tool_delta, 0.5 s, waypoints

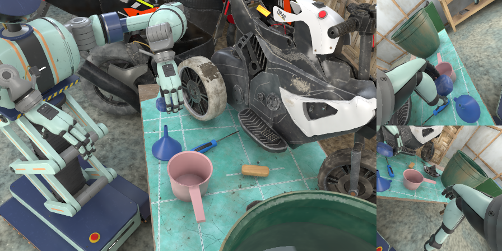R -308 628 604, 0 100 0, 94 0 -35, 96, tips 15 -25 116, 21 118 117, 4 118 118, -12 119 114. L -61 676 835, -1 100 5, -37 -5 93, 50, tips 15 -14 124, 21 -78 126, 4 -79 125, -13 -78 121. Camera 931, 1 68 73, 100 -1 0

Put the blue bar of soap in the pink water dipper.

R500500500t500500500m500500500r500500500 L494424538502503431485t500483497i499509499m500505499r500502499
